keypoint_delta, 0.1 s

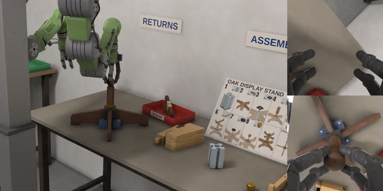R -131 526 1770, 0 100 0, 35 0 94, 14, tips 19 -15 145, 18 15 146, -18 16 146, -18 -18 146. L -368 497 1979, 11 95 31, -9 -30 95, 69, tips 19 43 147, 18 -42 147, -18 -43 147, -18 43 147. Base. Camera 758, 2 32 95, 100 -5 0

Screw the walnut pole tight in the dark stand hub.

R501501500496500517503500482t499512495i500478489m500476489r500525489 L500500500500499504501501496t500500500i500499500m500499500r500500500 B500500500
